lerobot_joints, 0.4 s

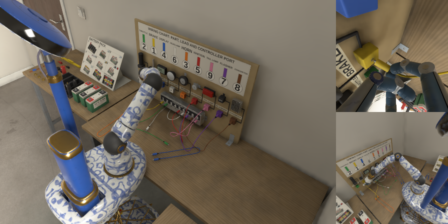R joints 4 50 52 91 -68 23 -89, 620 368 162, 46 47 -75, -88 29 -36, 14, tips 0 28 100, 8 1 133, -8 2 133. Torso joints 524. Base. Camera -415 -755 1236, 56 50 -66, 67 -74 1
{"j1.pos": 4.4, "j2.pos": 49.7, "j3.pos": 51.8, "j4.pos": 91.1, "j5.pos": -68.2, "j6.pos": 22.7, "j7.pos": -89.4, "grip.pos": 10, "thumb_x.pos": 0.0, "thumb_y.pos": 28.4, "thumb_z.pos": 100.3, "index_x.pos": 8.0, "index_y.pos": 0.9, "index_z.pos": 132.7, "middle_x.pos": -7.8, "middle_y.pos": 1.5, "middle_z.pos": 132.7, "t1.pos": 524.4, "forward.pos": 0.0, "left.pos": 0.0, "turn_left.pos": 0.0}

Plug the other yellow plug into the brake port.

{"j1.pos": 6.7, "j2.pos": 49.5, "j3.pos": 54.0, "j4.pos": 91.0, "j5.pos": -66.3, "j6.pos": 24.0, "j7.pos": -92.5, "grip.pos": 9, "thumb_x.pos": 0.0, "thumb_y.pos": 28.4, "thumb_z.pos": 100.3, "index_x.pos": -6.7, "index_y.pos": -1.5, "index_z.pos": 121.8, "middle_x.pos": 6.5, "middle_y.pos": -0.4, "middle_z.pos": 122.9, "t1.pos": 524.4, "forward.pos": 0.0, "left.pos": 0.0, "turn_left.pos": 0.0}
